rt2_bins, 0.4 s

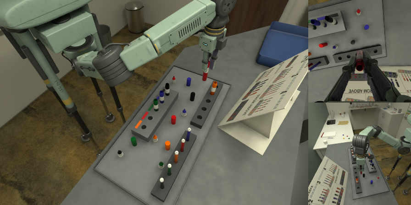R 671 280 206, 1 1 -100, 0 100 1, 16. Base. Camera 934 -261 707, -46 42 -78, 73 69 -5

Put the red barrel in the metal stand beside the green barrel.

0 106 55 129 128 128 128 239 128 128 128
